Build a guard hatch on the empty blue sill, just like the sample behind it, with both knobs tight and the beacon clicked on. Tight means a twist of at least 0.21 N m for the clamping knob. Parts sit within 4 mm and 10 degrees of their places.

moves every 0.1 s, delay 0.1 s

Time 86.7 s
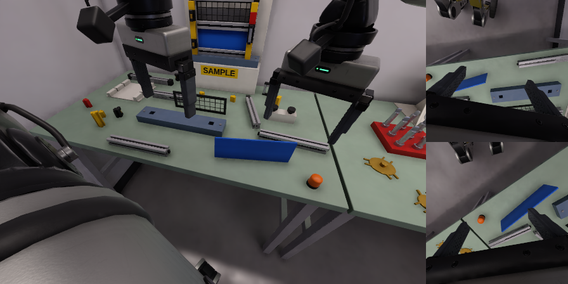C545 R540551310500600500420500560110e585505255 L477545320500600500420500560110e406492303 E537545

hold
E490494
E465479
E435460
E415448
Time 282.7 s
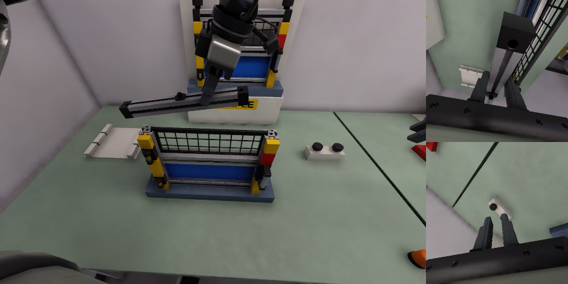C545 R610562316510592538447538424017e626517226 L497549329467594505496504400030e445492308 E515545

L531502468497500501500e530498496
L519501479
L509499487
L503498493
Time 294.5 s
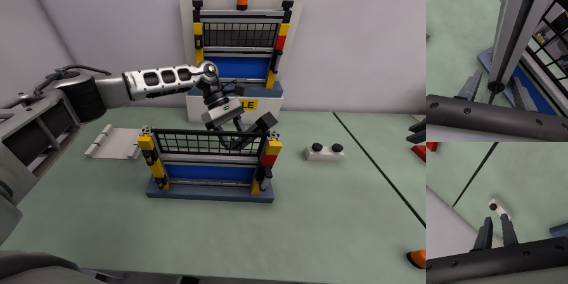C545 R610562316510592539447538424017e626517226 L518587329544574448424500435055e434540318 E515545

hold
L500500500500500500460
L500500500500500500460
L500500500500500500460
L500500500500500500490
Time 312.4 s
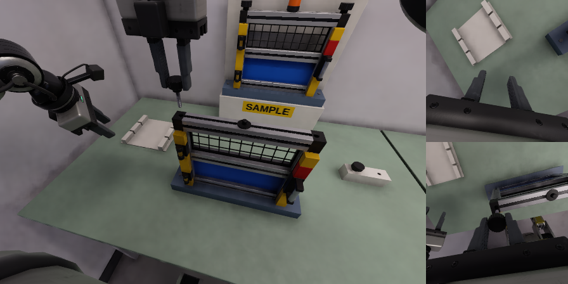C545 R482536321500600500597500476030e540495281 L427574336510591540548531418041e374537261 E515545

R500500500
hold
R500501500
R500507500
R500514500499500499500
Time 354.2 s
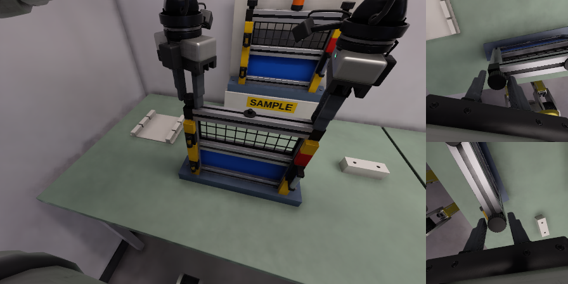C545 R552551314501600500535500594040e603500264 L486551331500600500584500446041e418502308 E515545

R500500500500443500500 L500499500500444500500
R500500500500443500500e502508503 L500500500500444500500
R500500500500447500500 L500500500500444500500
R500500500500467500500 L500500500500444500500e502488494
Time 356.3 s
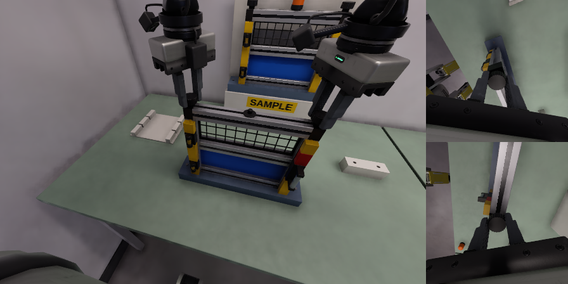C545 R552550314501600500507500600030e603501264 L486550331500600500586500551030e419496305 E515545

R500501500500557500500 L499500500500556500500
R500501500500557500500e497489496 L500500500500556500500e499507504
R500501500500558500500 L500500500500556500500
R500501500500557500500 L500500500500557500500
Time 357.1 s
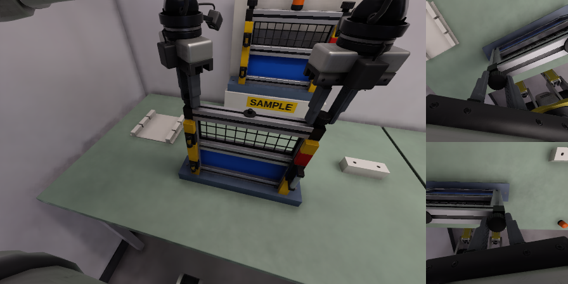C545 R552551314500600499599500490030e600493261 L486551331500600500551500414030e418504308 E515545

R500501500500557500500 L500500500500556500500
R500501500500557500500e492486494 L500500500500557500500e500506502
R500501500500557500500 L500500500500557500500
R500501500500557500500 L500500500500556500500
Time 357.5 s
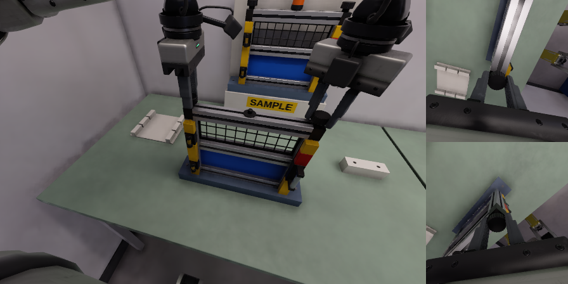C545 R552551314499600499558500418030e598488259 L486551331500600500470500405030e418507310 E515545

R500501500500557500500 L500500500500556500500
R500501500500557500500 L500500500500556500500e500505502
R500501500500544500500 L500500500500556500500
R500501500500522500500 L500500500500557500500
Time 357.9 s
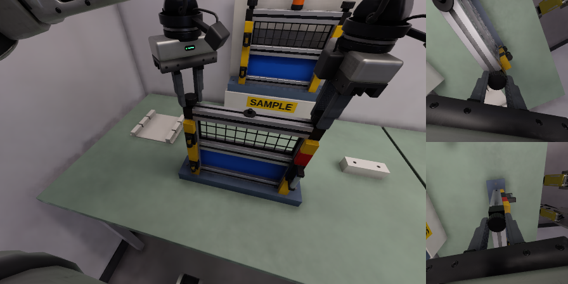C545 R552551314499600500468500405030e593481256 L486551331500600500405500468030e418511311 E515545

L500500500500557500500
L500500500500556500500e500504501
L500500500500544500500
L500500500500522500500
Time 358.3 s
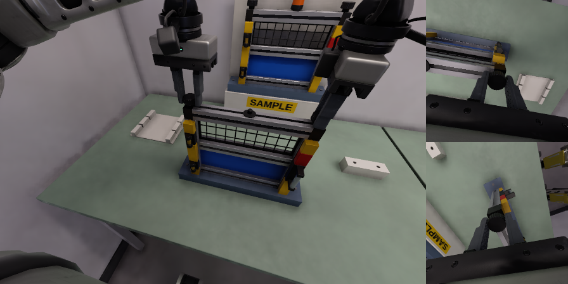C545 R552551314499600500458500409030e593481256 L486551331500600500412500548030e419513312 E515545

hold
hold
R500501500500499500510 L500500500500500500510
hold
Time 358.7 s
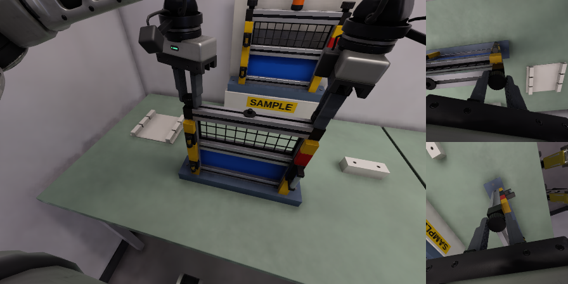C545 R552551314499600500458500409030e593481256 L486551331500600500418500557030e419513312 E515545

hold
hold
R500499500500496500500 L500500500500496500500
R500499500500477500500 L500500500500476500500
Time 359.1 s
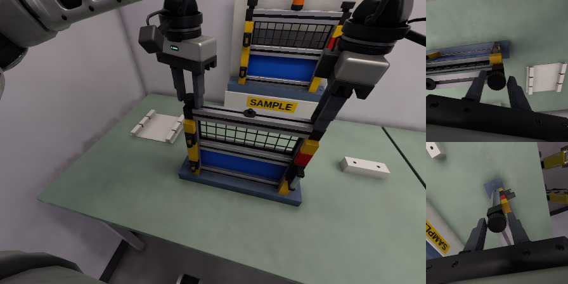C545 R552551314499600500459500409040e593481256 L486551331500600500418500557040e419513312 E515545

R500500500500455500500 L500500500500455500500
R500500501500445500500e508511505 L500500500500446500500
R500500501500443500500 L500500500500444500500
R500500500501443500500 L500500500500444500500e499491497
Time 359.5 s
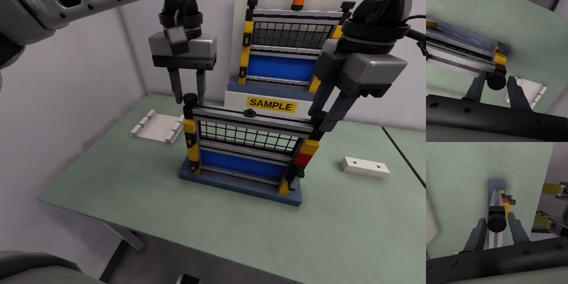C545 R552551314499600499523500403040e596486258 L486551331500600500400500496040e418511311 E515545

R500500500501443500500 L500500500500444500500
R500500499500443500500 L500500500500444500500
R500500500500443500500 L500500500500444499500
R500500500500443500500e505510504 L500500500500443499500e499491496
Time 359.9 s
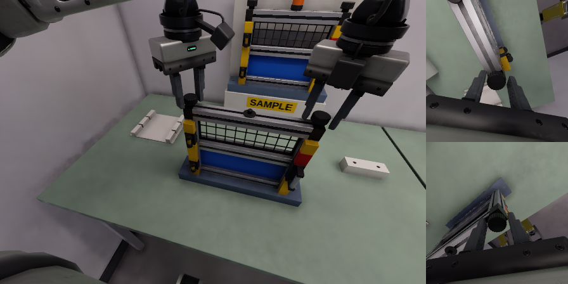C545 R552551314500600499588500453040e600492261 L486551331500600500436500423040e418508310 E515545

R500500500500443500500 L500500500500443500500
R500500500500443500500 L500499500500444500500
R500500501500443500500 L500500500500444500500
R500500500500443500500e503509503 L500500500500444500500e500491496
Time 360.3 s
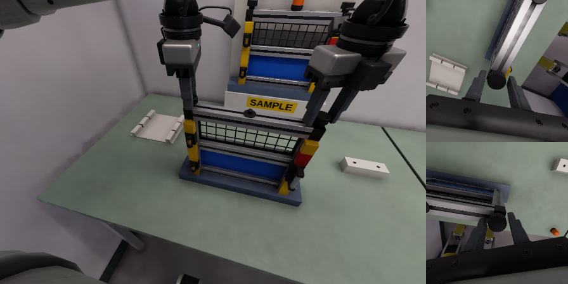C545 R552551314500600499593500536040e602497263 L486551331500600500516500401040e418505309 E515545

R500500500500443500500 L500500500500444500500
R500500499500443500500 L500500500500444500500
R500501500500443500500 L501500500500444500500
R500501500500443500500e503508502 L500500500500444500500e501489496
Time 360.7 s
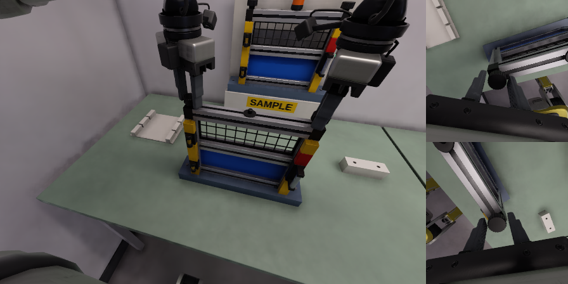C545 R552551314501600500535500594040e603501264 L486551331500600500584500445040e418501307 E515545

R500500500500443500500 L500500500500443500500
R500500500500443500500 L500500500500443500500
R500500501500447500500 L500500500500444500500
R500500500500467500500 L500500500500444500500e502489494
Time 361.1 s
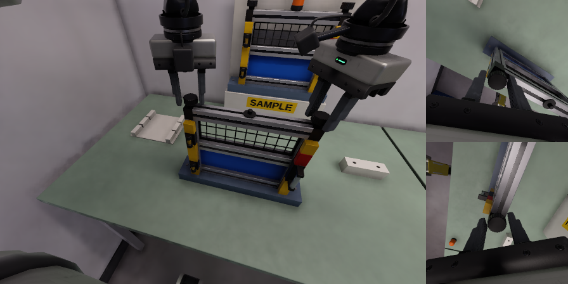C545 R552551314500600500453500588040e604506265 L486551331500600500596500527040e419497306 E515545

R500500500500488500500 L500500499500444500500
L500499500500444500500
L500500500500448500500
L500500500500467500500
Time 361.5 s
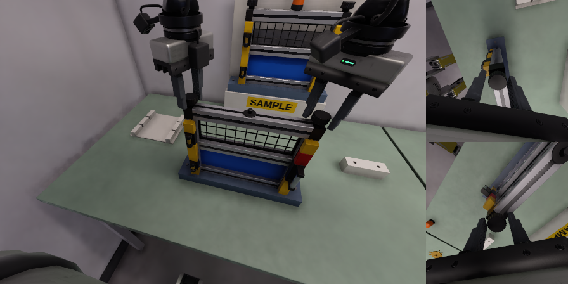C545 R552551314500600500436500577040e604506266 L486551331500600500545500589040e420493303 E515545

L500500500500488500500
hold
hold
R500500500500500500497 L500500500500500500497
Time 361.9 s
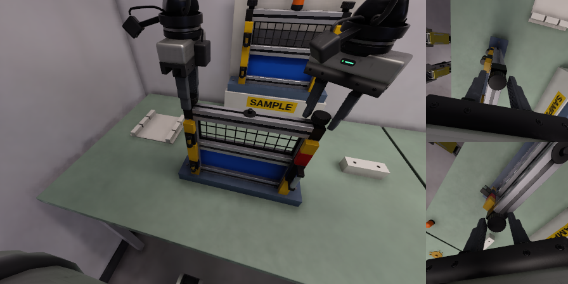C545 R552551314500600500436500577040e604506266 L486551331500600500527500596040e420492303 E515545

R500500500500500500497 L500500500500500500497
R500500500500500500497 L500500500500500500497
hold
R500500500500500500497 L500500500500500500497
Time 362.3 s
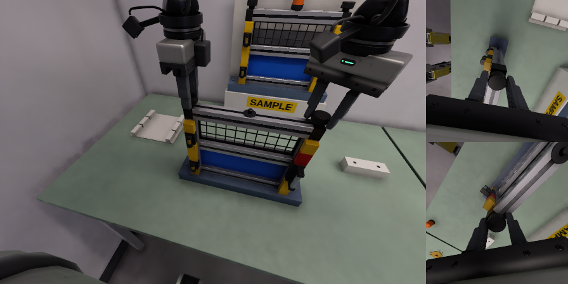C545 R552551314500600500436500577034e604506266 L486551331500600500527500596034e420492303 E515545

hold
R500500500500500500497 L500500500500500500497
hold
R500500500500504500497e500496498 L500500500500504500497
R500500500500524500497e499493497 L500500500500524500497
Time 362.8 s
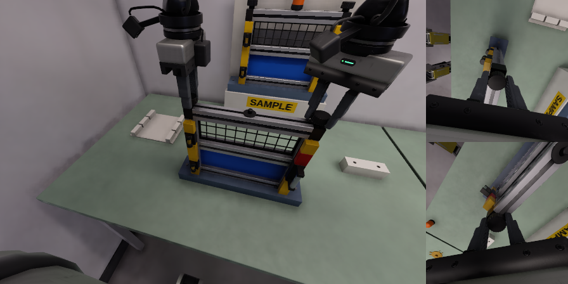C545 R552551314500600500437500578030e604505265 L486551331500600500527500596031e420492303 E515545

R500500500500545500497 L500500500500545500497
R500500500500555500497 L500500500500554500497e499507504
R500500500500557500497 L500500500500556500497
R500500500500557500497 L500500499500556500497
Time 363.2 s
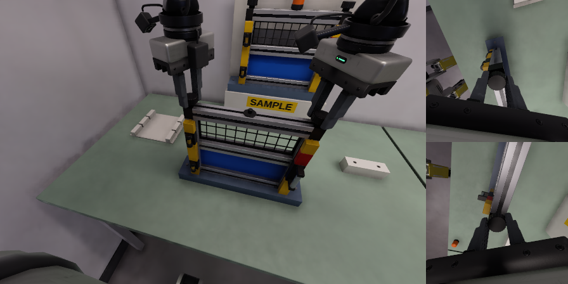C545 R552551314501600500487500599030e604503264 L486551331500600500573500568031e419495304 E515545

R500500500500557500497e497489496 L500500500500556500497
R500500500500558500497 L500500500500557500500
R500500500500558500500 L500500500500557500497
R500500500500557500497e496489496 L500500500500556500497e499507503
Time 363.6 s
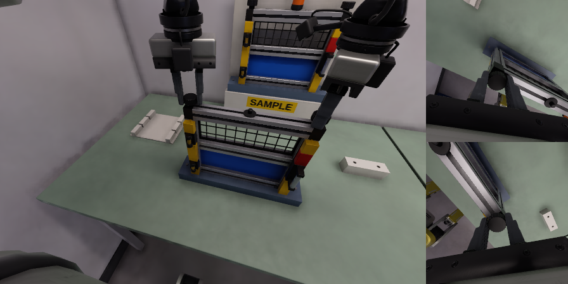C545 R552551314500600500574500567030e602498263 L486551331500600500598500480031e418501307 E515545

R500500500500557500497 L500500500500556500497
R500500500500557500497 L499500500500556500497
R500500500500557500497e495488496 L499500500500556500497
R500500500500557500497 L500500500500556500500
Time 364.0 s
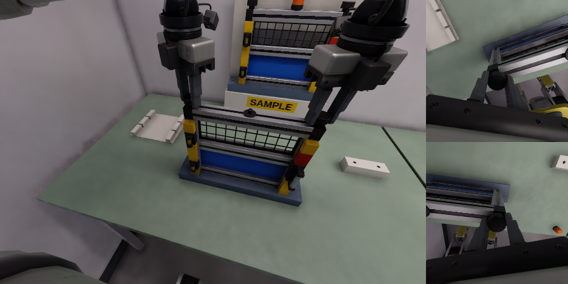C545 R552551314500600499599500489030e600493261 L486551331500600500551500414031e418504308 E515545

R500500500500557500500 L500500500500557500497
R500500500500557500497e492487495 L500500500500557500497e501506502
R500500500500558500500 L500500500500556500500
R499500500500558500500 L500500499500556500497
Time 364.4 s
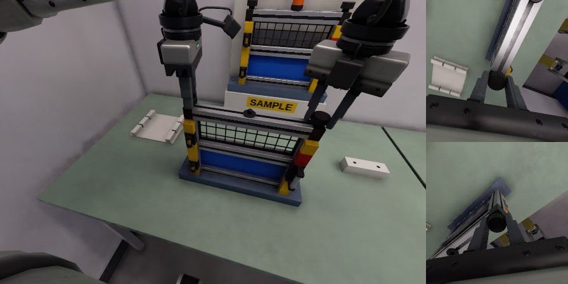C545 R552551314500600500558500419031e597487259 L486551331500600500470500405031e418507310 E515545

R500500500500555500500 L500500500500557500497
R500500500500535500500 L500500500500557500497e501504502
L500500500500557500500
R500500500500503500500 L500500499500557500506
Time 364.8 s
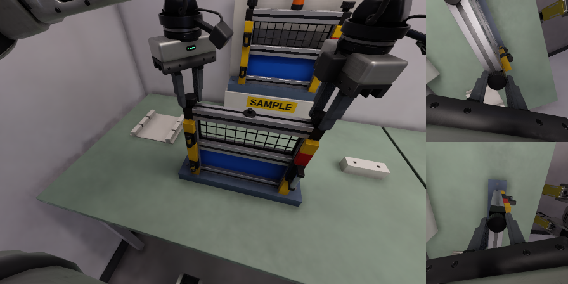C545 R552551314500600500502500400031e596484257 L486551331500600500414500449032e418509311 E515545

L500500499500554500500
L500500500500535500500
hold
hold
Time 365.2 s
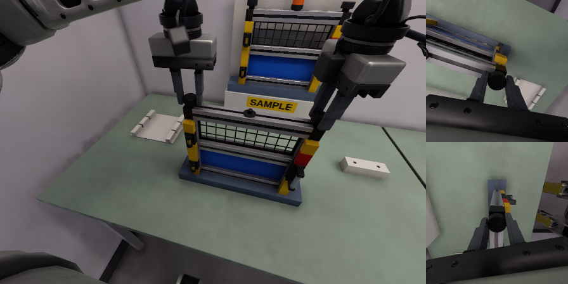C545 R552551314500600500499500400031e595484257 L486551331500600500401500516031e419512312 E515545

L500500500500501500506
hold
hold
R500500500500524500500 L500500500500523500500
R500500500500543500500e490487495 L500500500500543500500e500502501
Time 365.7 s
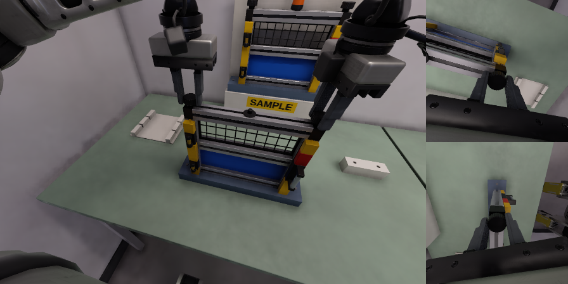C545 R552551314500600500487500401032e595484257 L486551331500600500405500531031e419513312 E515545

R500500500500533500500 L500500500500533500500
R500500500500513500500 L500500500500513500506
hold
hold
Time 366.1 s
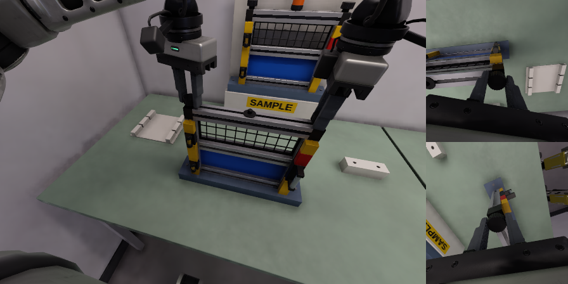C545 R552551314500600500459500409030e593481256 L486551331500600500417500556031e419513312 E515545

R500499500500501500497
R500499500500501500497
R500499500500501500497
R500500500500500500497
R500500500500500500497 L500500500500501500500
R500500500500500500497
R500500500500500500497
R500500500500500500497
R500500500500500500524 L500500500500501500511
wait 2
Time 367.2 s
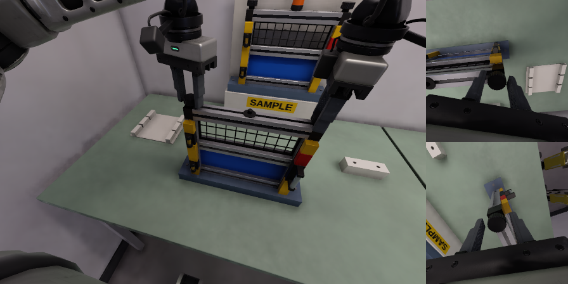C545 R552551314500600500459500409054e593481256 L486551331500600500417500556042e419513312 E515545

hold
R500498500 L500498500
R500488500 L500488500
R502479498500501501500 L498478502500498500500e501485496
R512486489500502501500 L487476509503495499500e491482490
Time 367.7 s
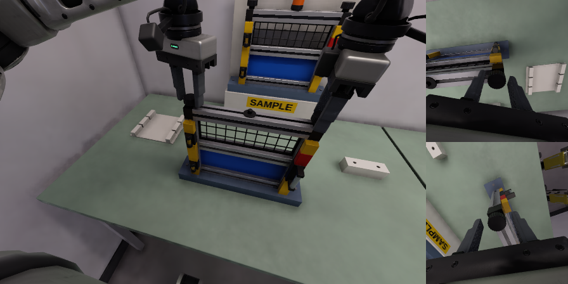C545 R552548314500600500458500409054e593480255 L486548331500600500418500557042e419510311 E515545

R525501480500503500500 L474482518507491498500e479490487
R533516474500504499500 L462493526509488497500e469502485
R536526471500505500500e534516472 L456503530511485496500
R538530469500505500500e541529471 L455514531512484494500
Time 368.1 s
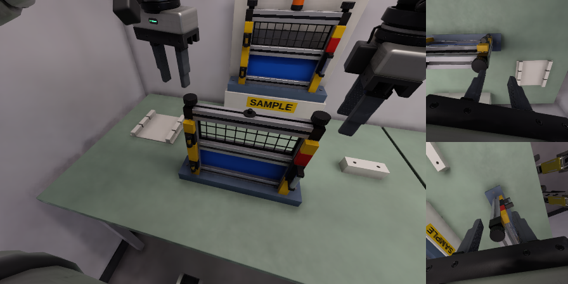C545 R563550305500600500454500411054e604483244 L474542340503599510410498544042e407510305 E515545

R538531468499505500500e542539471 L457521530512484494500
R538531469499505500500e540548469 L460529529511485494500
R538530469500505500500e536556466 L464533527511486493500
R538530469500505499500e529556462 L468531522510487493500
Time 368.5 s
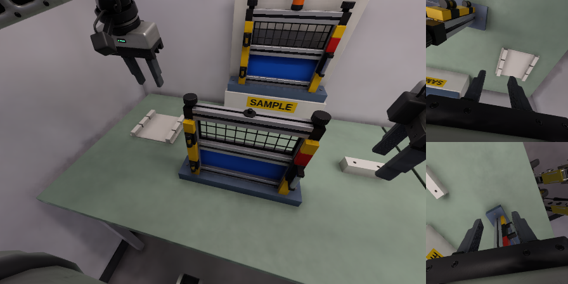C545 R577562293499600500448499415054e618497234 L457550351507596526403501524042e396516298 E515545

R539530469500505499500e519551459 L474525518508489494500
R538531469499504499500e512547456 L484517511505494496500
R538530469499504500500 L493508505502498499500
R539530469500505500500 L498501501501499500500
